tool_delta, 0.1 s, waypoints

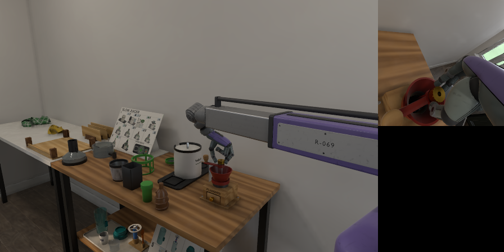R 134 412 1037, -3 100 -4, 100 2 -9, 29, tips 15 25 122, 24 69 123, 6 68 123, -8 29 64, -17 31 56. Base. Camera 596, 0 25 97, 100 1 0

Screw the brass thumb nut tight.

R500500501500500499503t500498500i500502500m500503500r500501506l500500508 B499500500
